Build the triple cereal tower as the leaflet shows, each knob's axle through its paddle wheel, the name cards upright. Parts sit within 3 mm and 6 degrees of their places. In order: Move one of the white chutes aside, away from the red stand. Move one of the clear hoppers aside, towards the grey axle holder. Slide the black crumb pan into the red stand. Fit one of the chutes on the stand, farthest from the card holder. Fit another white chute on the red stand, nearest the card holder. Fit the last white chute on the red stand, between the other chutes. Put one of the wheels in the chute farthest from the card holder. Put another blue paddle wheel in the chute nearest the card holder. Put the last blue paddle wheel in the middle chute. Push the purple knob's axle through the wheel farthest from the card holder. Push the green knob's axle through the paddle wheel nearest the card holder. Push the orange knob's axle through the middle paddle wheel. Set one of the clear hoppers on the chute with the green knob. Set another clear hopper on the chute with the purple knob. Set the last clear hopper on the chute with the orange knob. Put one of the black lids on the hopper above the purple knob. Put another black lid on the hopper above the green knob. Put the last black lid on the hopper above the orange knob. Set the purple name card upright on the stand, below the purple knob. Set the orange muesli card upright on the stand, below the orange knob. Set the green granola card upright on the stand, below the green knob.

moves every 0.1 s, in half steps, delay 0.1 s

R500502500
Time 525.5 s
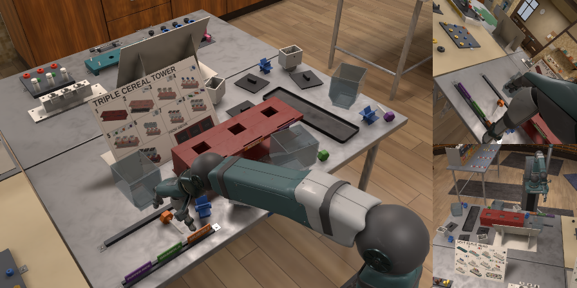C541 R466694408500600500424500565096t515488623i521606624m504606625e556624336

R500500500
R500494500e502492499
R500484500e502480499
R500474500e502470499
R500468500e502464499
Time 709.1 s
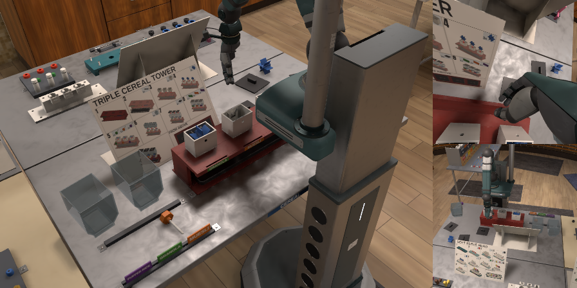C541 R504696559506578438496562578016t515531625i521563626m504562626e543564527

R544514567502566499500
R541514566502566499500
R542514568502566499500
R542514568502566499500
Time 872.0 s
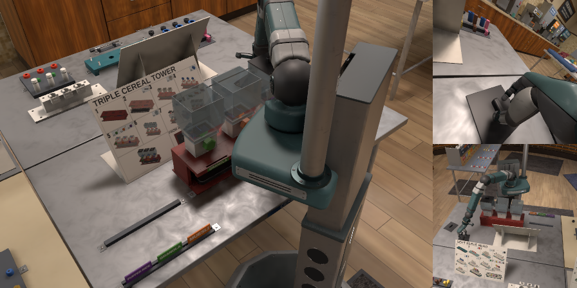C541 R529740630483598502520502598017t515525624i515569625m507543574e541619543

R516514498
hold
hold
Rt500506500i500495500
hold
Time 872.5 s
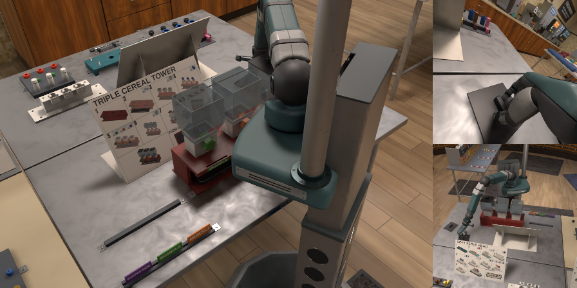C541 R529742630483598502520502598016t515525624i515569625m507543574e541621543

Rt500506500i500495500
Rt500505500i500495500
Rt500504500i500495500
Rt500504500i500499500
Rt500504499i501495499
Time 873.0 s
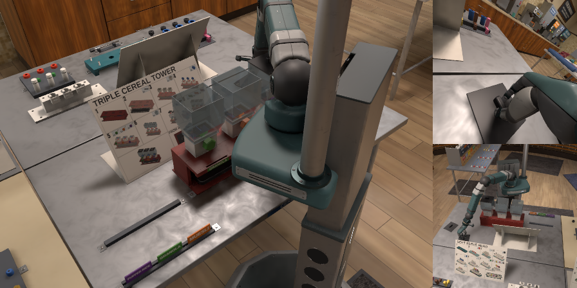C541 R529742630483598502520502598006t515532625i515563626m507543574e541621543

Rt501509497i502491497m500500497
R517498500t501512495i502486495
R517476500m500500497
R516450498t501511497m500500497
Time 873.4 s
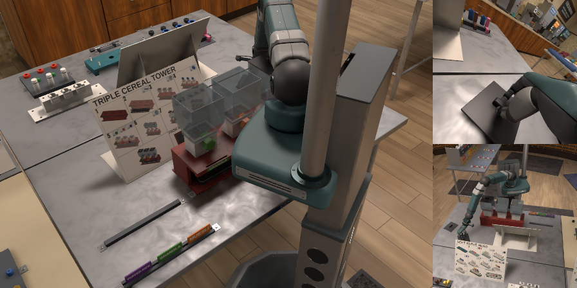C541 R529742630483598502520502598002t515535623i516560625m507543572e541621543

R514430491t502511497m500500497
R508420480501496502500m500500497
R494418462499494503500m500500497
R484420444498492501500
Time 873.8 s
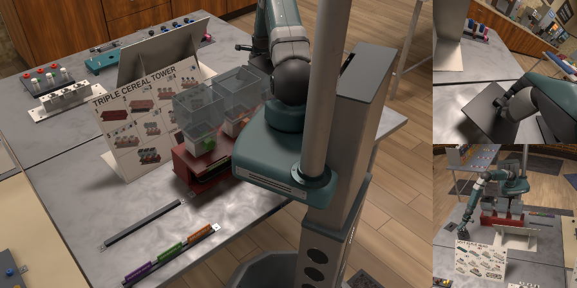C541 R527727628483598502519501598001t514535624i516560624m507543568e541610540

R477422432498490501500m500500497
R476424428499490503500
R475426426499490503500m500500497
R474428429499488503500
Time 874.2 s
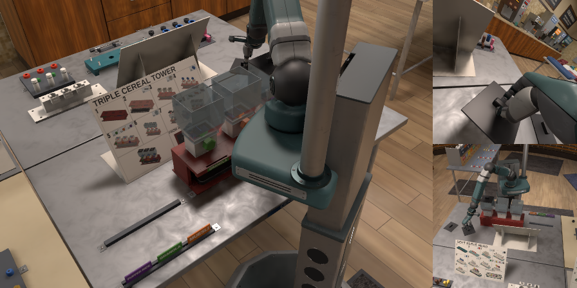C541 R520711614483598501514501599002t514535624i516560624m507544565e538591531

R474428429498488501500
R471426427498488501500t503511497i502490497m500501499
R471426427499488503500
R471428427499486503500
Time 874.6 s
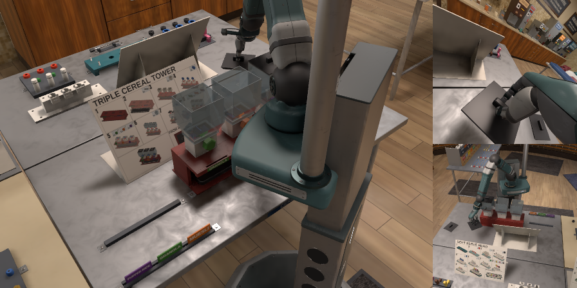C541 R511696600483599500507501600002t515535624i516560625m507544563e535576517

R471428427498486501500
R471428427498486501500
R469428428499484503500
R467430427499484503500
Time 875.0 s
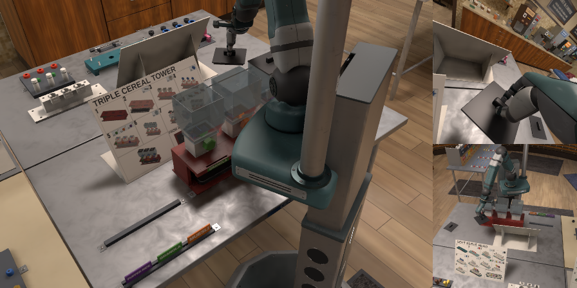C541 R503681585483599499498501600002t515536624i516560625m507544563e534564500

R465430428499482503500
R463432428498482501500
R459436428498480501500
R456438427498478501500
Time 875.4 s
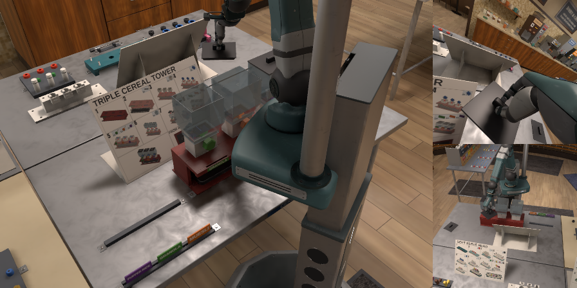C541 R493667570483599497486500599002t515536624i516560625m507544563e536557482

R452438426498476501500
R452440426498476501500
R450440427498476501500
R448442428498476501500
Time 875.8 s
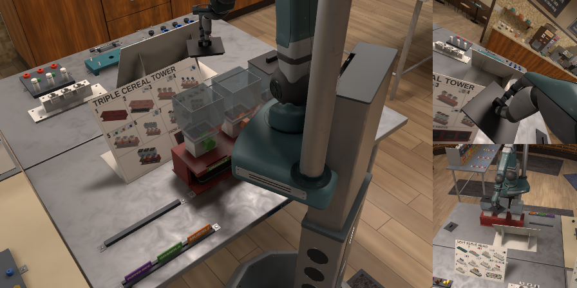C541 R482655554484599495471500596002t515536624i516560625m507544563e541554466

R455448436498478501500
R464458447498482501500
R480476469498488501500
hold
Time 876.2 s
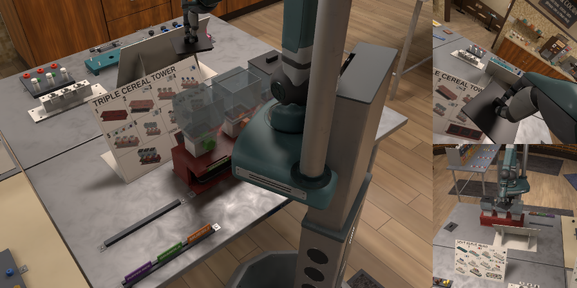C541 R473646542486599493458501591002t515536624i516560625m507544563e547554457

Rt504510497m500501500
hold
hold
hold
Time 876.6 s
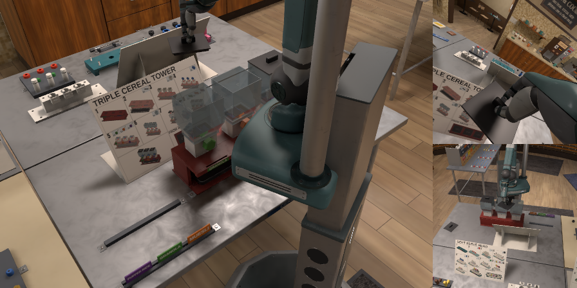C541 R472645541486599492457501590002t517535624i516560625m507545563e547554456

B499500503
B494500511
B488500525
R513498501t501511496i501489496 B481499539
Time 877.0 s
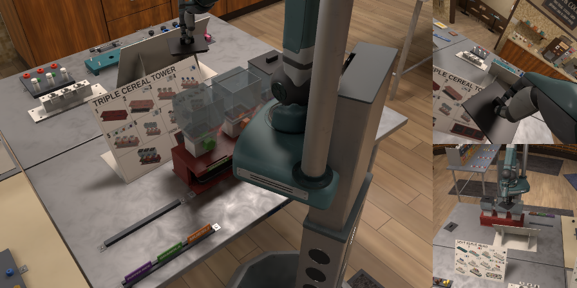C541 R471646539486599491455501590002t517535624i516560625m507545563e548554456

B475499552
R510498503 B470498561
B466498570
B463498576
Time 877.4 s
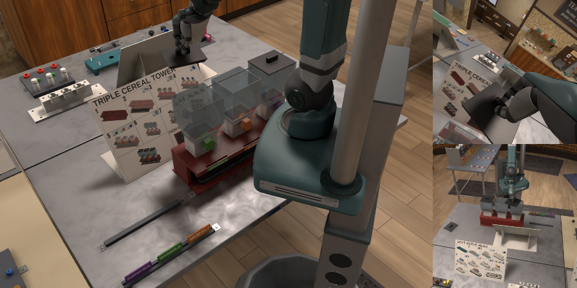C541 R468645519487599489442501582002t516535624i516560625m507545563e556554450

R510500505 B460497579
B460497581
B460497581
B462498577
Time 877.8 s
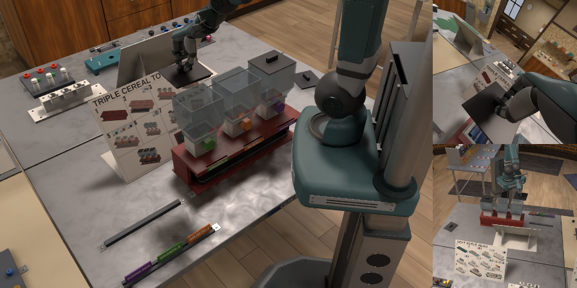C541 R473644493489598486425501567002t516535624i516560625m507545563e570554444

B466498570
B470498563
B475499552
R503500503 B481499538
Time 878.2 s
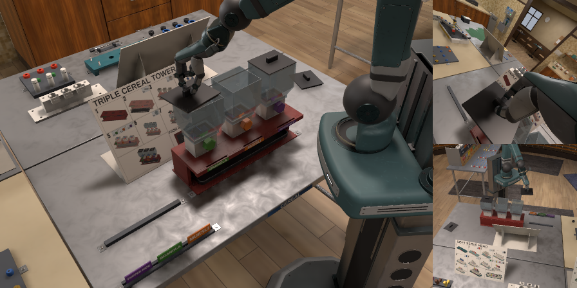C541 R477645469493599485414501551002t516535624i516560625m507545563e581554442

R496504495 B487500526
R497504497 B494500513
R501502504 B498500499
B500500489
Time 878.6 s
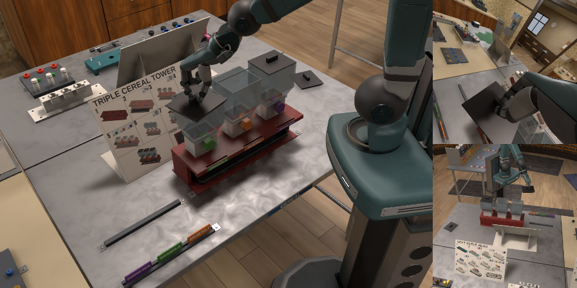C541 R481645462493599485411501545002t516535624i516560625m507545563e587554441

B500500479
R503500497 B501500469
B500500460
R506498493 B500500452
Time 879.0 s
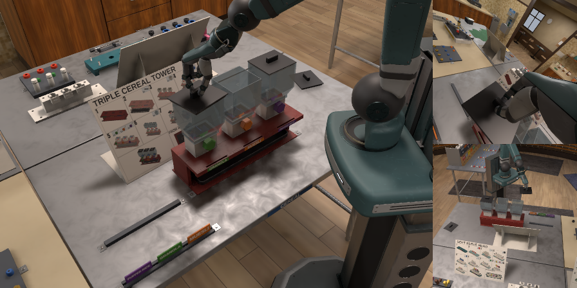C541 R481645471493599485414501551002t516535624i516560625m507545563e587554442

B500500445
B500500437
B500500431
R503498480 B500500426
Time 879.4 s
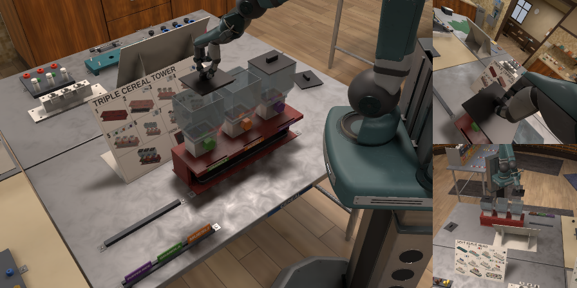C541 R488645492490599486423502564002t516535624i516560625m507545563e589554443

B500500421
Rt501511497 B500500418
R494496472502502499500 B500500414
R490498472 B499500410
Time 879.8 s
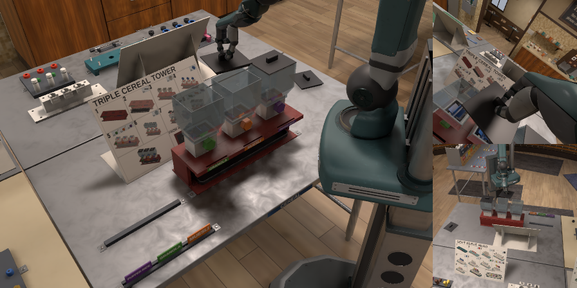C541 R502646517487598488439502579002t516535624i516560625m507545563e591554444

B499501411
B499501412
R480498473 B500501415
B501501418
